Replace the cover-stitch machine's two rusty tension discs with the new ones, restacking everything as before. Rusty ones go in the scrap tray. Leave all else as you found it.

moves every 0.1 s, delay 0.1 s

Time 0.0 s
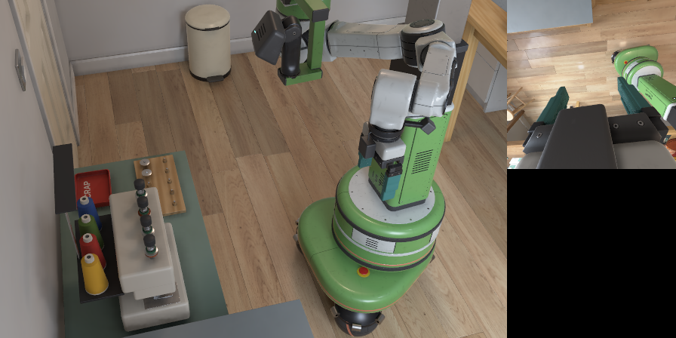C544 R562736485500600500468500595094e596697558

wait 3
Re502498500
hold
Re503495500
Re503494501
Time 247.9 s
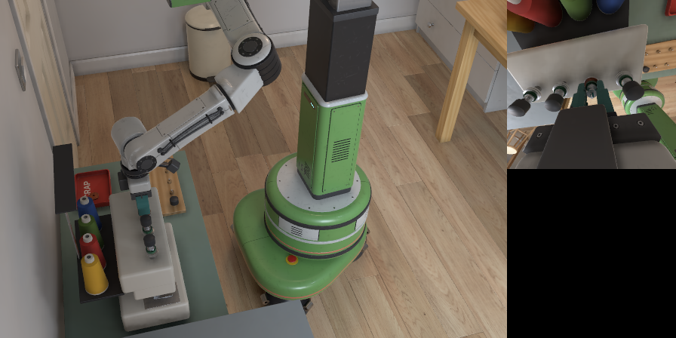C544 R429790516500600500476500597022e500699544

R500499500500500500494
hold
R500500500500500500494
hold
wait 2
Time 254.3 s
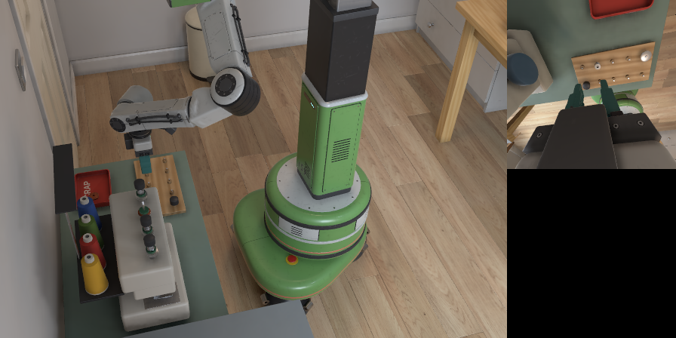C544 R420813580500600500476500597034e487723547

R504450474
R504452471e515457493
R505455467
R505458463
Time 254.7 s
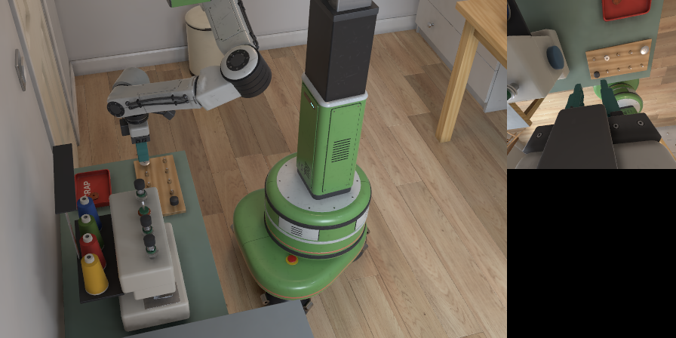C544 R422792569500600500476500597034e494706543

R506463458
R507468454
R507476450
R508482447
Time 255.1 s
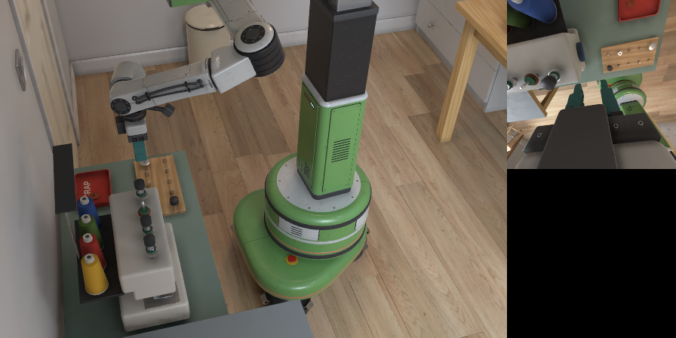C544 R424777551500600500476500597034e501692544

R508489446e505490502
R508494446e503496501
R507499450e498500499
R507502456
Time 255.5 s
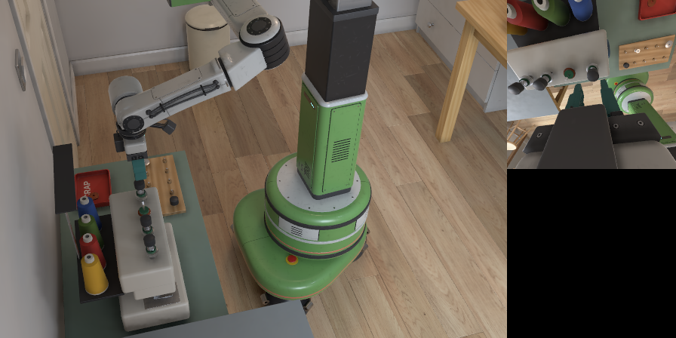C544 R428773528500600501476500597034e504688545

R505510469
R503517482
R501519492
R500515497
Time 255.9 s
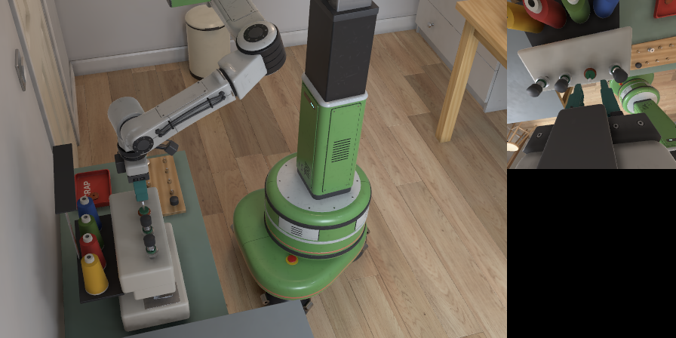C544 R429778516500600500476500597034e502692545

R500508501
R500502501
hold
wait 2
R500504500
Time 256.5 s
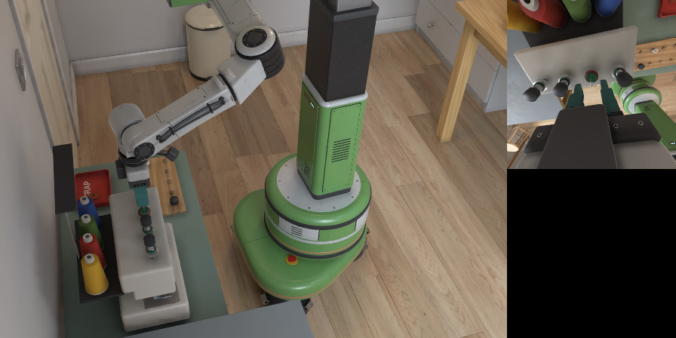C544 R429781516500600500476500597034e502694544

R500511500
R500520500e497510500
R500524500e496512500
R501521500e496511500
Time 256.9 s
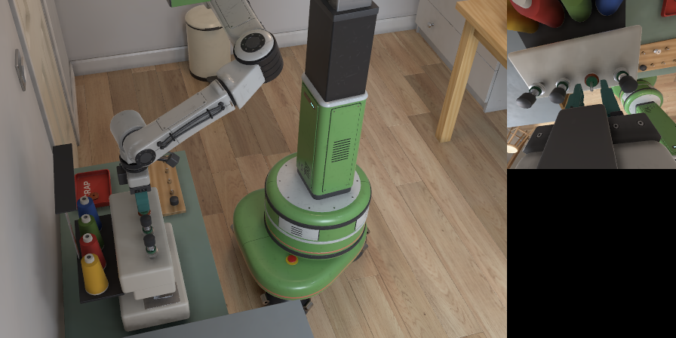C544 R429787516500600500476500597034e501697544

R500514501
R500507500
hold
hold
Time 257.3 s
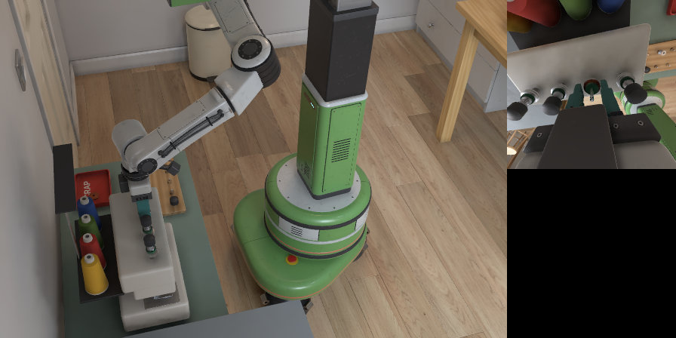C544 R429792516500600500476500597034e499701544

hold
R500499501500500500494
hold
R500500500500500500494
hold
R500500500500500500494
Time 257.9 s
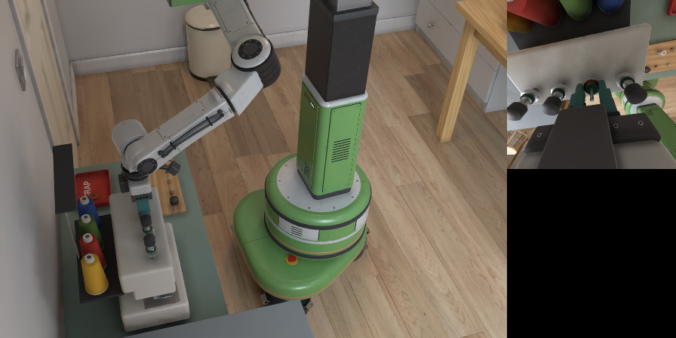C544 R429792516500600500476500597028e499701544

hold
R500499500500500500494
hold
R500500500500500500494
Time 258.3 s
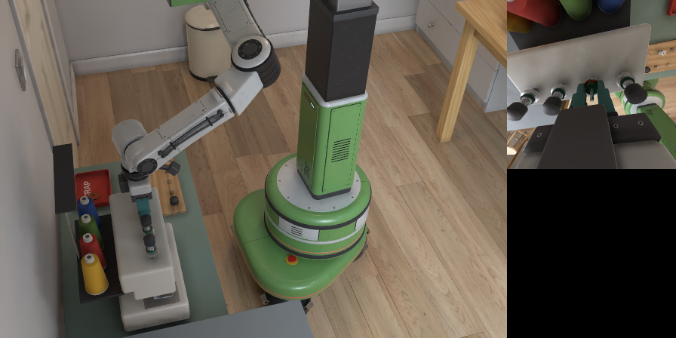C544 R429792516500600500476500597024e499701544

hold
R500500501500500500494
hold
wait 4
R501494500
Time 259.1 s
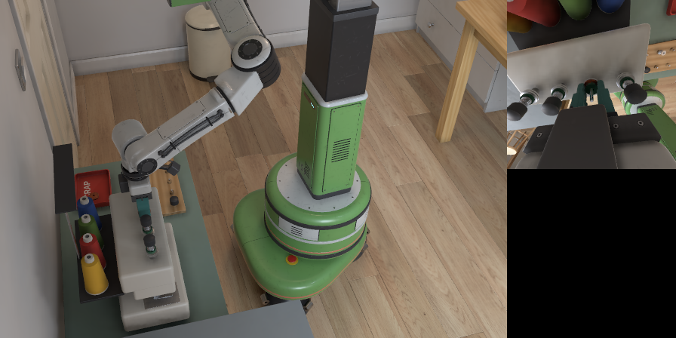C544 R429792516500600500476500597023e499701544

R500486500
R500474500
R500466501
R501468508e508477501
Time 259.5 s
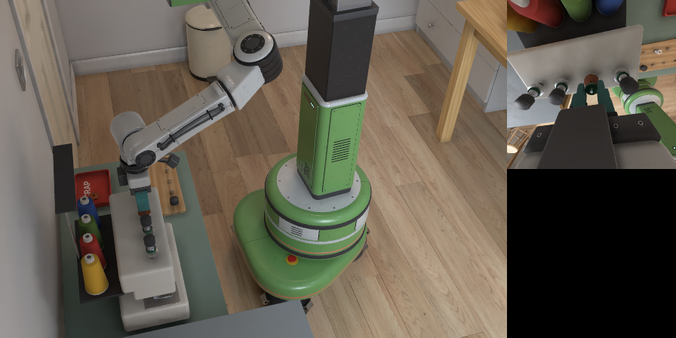C544 R429784516500600500476500597023e501698544

R501475518
R502486531
R503496543
R504504551
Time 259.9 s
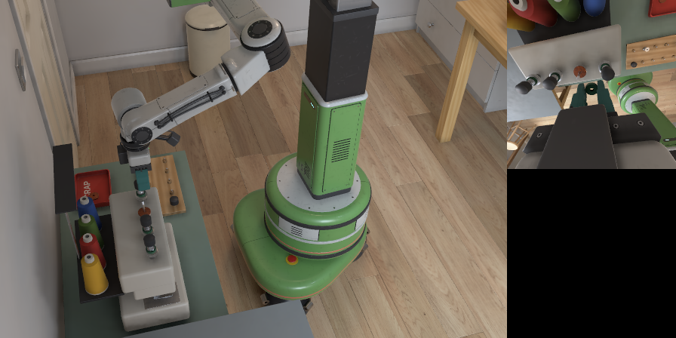C544 R430776526500600500476500597023e505690545

R504509554e510503505
R504516554e504508503
R504523552e502514502
R503530547e499521501
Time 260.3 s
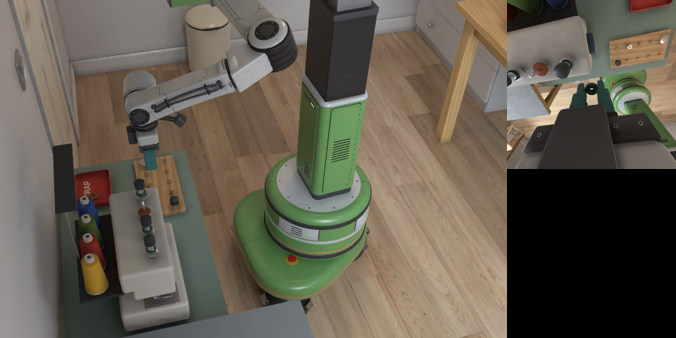C544 R432781548500600500476500597023e509691548

R503535543e496527501
R503540539e493533502
R503543535e493536504
R502546532e493538506
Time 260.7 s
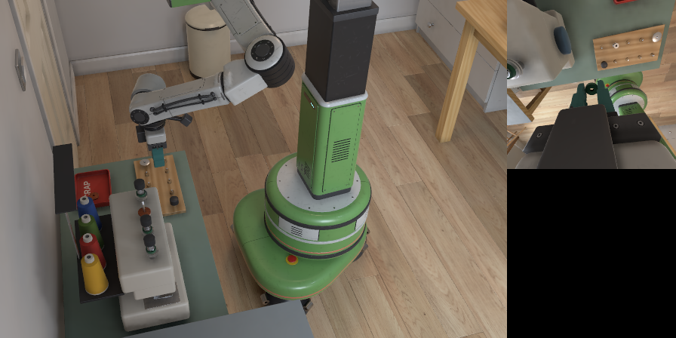C544 R434797566500600500476500597023e507703548

R502547530e492538508
R502547530
R502547530
R502547530
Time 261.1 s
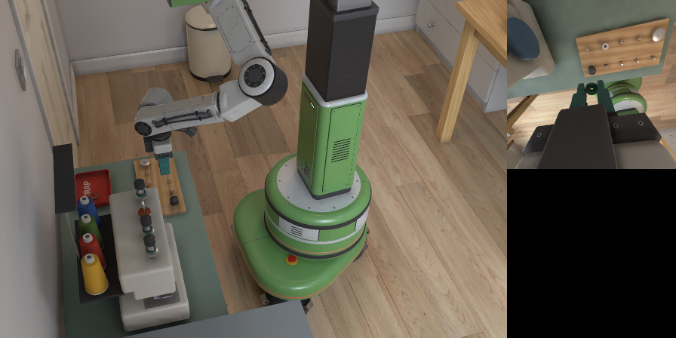C544 R434817579500600500476500597023e504719552

R503547528
R502545521
R501540512
R500529505
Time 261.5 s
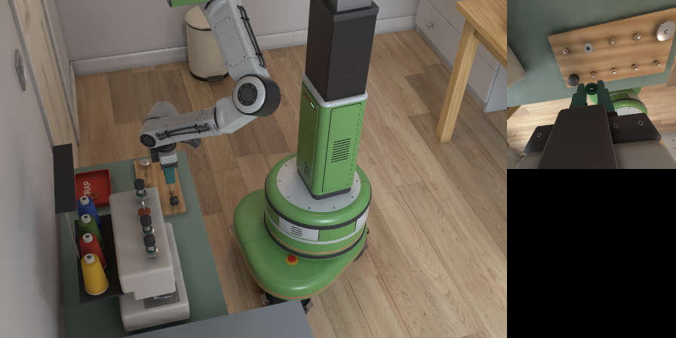C544 R435837589500600500476500597023e500734558

R501518502
R500508500
hold
hold
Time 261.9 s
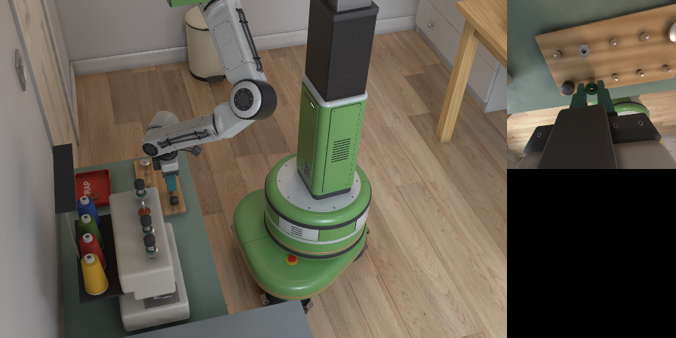C544 R435844590500600500476500597023e498739561

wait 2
R501505500
R501510500
R500510500
R500508501
